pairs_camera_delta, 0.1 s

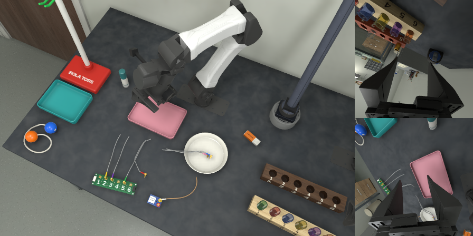R -124 -83 1039, -35 46 81, 60 -55 58, 62. L 502 299 861, -31 87 39, 95 31 8, 75. Camera 1048, -1 -44 -90

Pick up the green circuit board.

R: position x=-9 y=+39 z=-26 rotation rx=+0.5 ry=+2.0 rz=-6.6 | L: position x=-13 y=-8 z=-7 rotation rx=-4.1 ry=+6.3 rz=+3.7
